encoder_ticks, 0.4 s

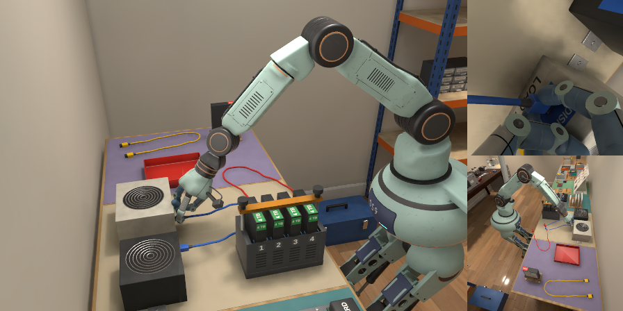R joints 3 38 92 32 9 -35, 655 -15 57, 54 5 -84, 84 1 54, 23, tips 0 29 102, 14 -7 140, -12 -9 137. Torso joints 239. Base. Camera 688 898 757, -18 -85 -49, -98 22 -2
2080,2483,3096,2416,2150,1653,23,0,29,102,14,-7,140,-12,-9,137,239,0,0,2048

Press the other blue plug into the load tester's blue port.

2080,2490,3084,2411,2152,1660,8,0,28,102,-11,-6,125,9,-5,128,239,0,0,2048
